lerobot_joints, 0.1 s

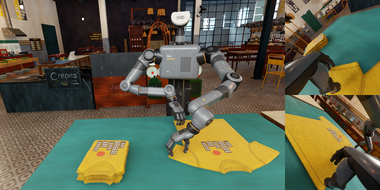R joints 17 43 -82 131 -10 -69 60, 308 20 831, 0 0 -100, 82 57 0, 52, tips 17 12 123, 27 81 124, 6 81 124, -16 81 121. L joints 56 31 -62 68 92 -52 -48, 628 29 831, 0 -1 -100, -17 99 -1, 51, tips 17 -13 123, 27 -80 125, 6 -81 124, -16 -81 121. Torso joints 700. Base. Camera 1347 40 1367, -92 -24 -32, -24 97 -3
{"right_j1.pos": 17.4, "right_j2.pos": 42.8, "right_j3.pos": -82.4, "right_j4.pos": 130.8, "right_j5.pos": -10.0, "right_j6.pos": -68.6, "right_j7.pos": 60.4, "right_grip.pos": 54, "right_thumb_x.pos": 17.0, "right_thumb_y.pos": 12.3, "right_thumb_z.pos": 123.3, "right_index_x.pos": 26.6, "right_index_y.pos": 80.7, "right_index_z.pos": 124.4, "right_middle_x.pos": 5.6, "right_middle_y.pos": 81.0, "right_middle_z.pos": 124.3, "right_ring_x.pos": -15.7, "right_ring_y.pos": 81.4, "right_ring_z.pos": 121.0, "left_j1.pos": 55.7, "left_j2.pos": 30.8, "left_j3.pos": -61.6, "left_j4.pos": 67.6, "left_j5.pos": 91.6, "left_j6.pos": -52.4, "left_j7.pos": -48.0, "left_grip.pos": 54, "left_thumb_x.pos": 16.9, "left_thumb_y.pos": -12.8, "left_thumb_z.pos": 123.5, "left_index_x.pos": 26.6, "left_index_y.pos": -80.4, "left_index_z.pos": 124.5, "left_middle_x.pos": 5.6, "left_middle_y.pos": -81.0, "left_middle_z.pos": 124.3, "left_ring_x.pos": -15.6, "left_ring_y.pos": -81.1, "left_ring_z.pos": 121.0, "t1.pos": 700.2, "forward.pos": 0.0, "left.pos": 0.0, "turn_left.pos": 0.0}

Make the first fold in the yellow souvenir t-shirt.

{"right_j1.pos": 16.9, "right_j2.pos": 43.0, "right_j3.pos": -82.4, "right_j4.pos": 130.0, "right_j5.pos": -10.5, "right_j6.pos": -67.0, "right_j7.pos": 60.8, "right_grip.pos": 55, "right_thumb_x.pos": 17.1, "right_thumb_y.pos": 12.1, "right_thumb_z.pos": 123.3, "right_index_x.pos": 26.5, "right_index_y.pos": 80.8, "right_index_z.pos": 124.3, "right_middle_x.pos": 5.6, "right_middle_y.pos": 81.2, "right_middle_z.pos": 124.2, "right_ring_x.pos": -15.9, "right_ring_y.pos": 81.0, "right_ring_z.pos": 121.0, "left_j1.pos": 55.4, "left_j2.pos": 30.1, "left_j3.pos": -61.5, "left_j4.pos": 66.6, "left_j5.pos": 91.6, "left_j6.pos": -52.1, "left_j7.pos": -48.7, "left_grip.pos": 54, "left_thumb_x.pos": 16.9, "left_thumb_y.pos": -13.1, "left_thumb_z.pos": 123.6, "left_index_x.pos": 26.5, "left_index_y.pos": -80.3, "left_index_z.pos": 124.6, "left_middle_x.pos": 5.6, "left_middle_y.pos": -80.7, "left_middle_z.pos": 124.4, "left_ring_x.pos": -16.0, "left_ring_y.pos": -80.9, "left_ring_z.pos": 120.9, "t1.pos": 700.1, "forward.pos": -0.1, "left.pos": 0.0, "turn_left.pos": 0.0}
